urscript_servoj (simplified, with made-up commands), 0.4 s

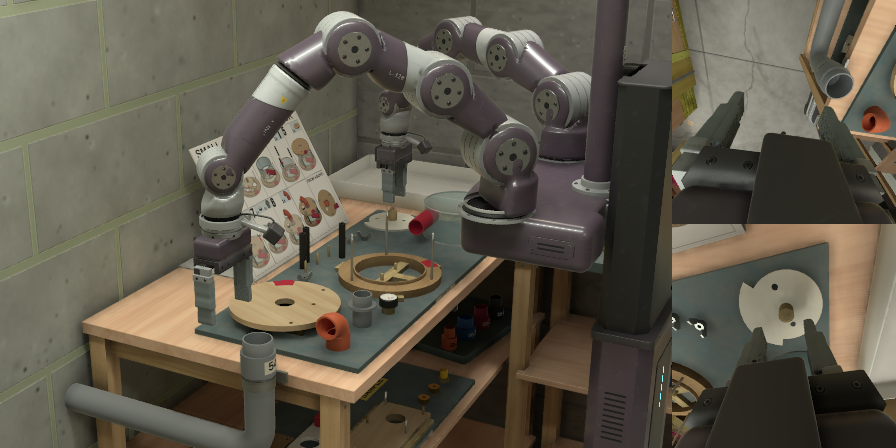R joints 25 64 10 63 0 43 -24, 525 -408 84, -1 0 -100, -2 -100 0, 48. L joints 43 45 7 88 0 40 -43, 398 503 180, 0 0 -100, 0 -100 0, 94. Torso joints 803. Base. Camera -494 1801 876, 44 -83 -34, -88 -47 0
right: servoj([0.4425, 1.1241, 0.1713, 1.1031, 0.0002, 0.7490, -0.4188])
right: rq_move(125)
left: servoj([0.7520, 0.7864, 0.1212, 1.5322, 0.0016, 0.7025, -0.7534])
left: rq_move(0)
set_torso([0.803])
set_base([0.000, 0.000, 0.0000])

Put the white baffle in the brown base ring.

right: servoj([0.4482, 1.1754, 0.1593, 1.0524, -0.0037, 0.7496, -0.4215])
set_base([0.000, 0.000, 0.0002])
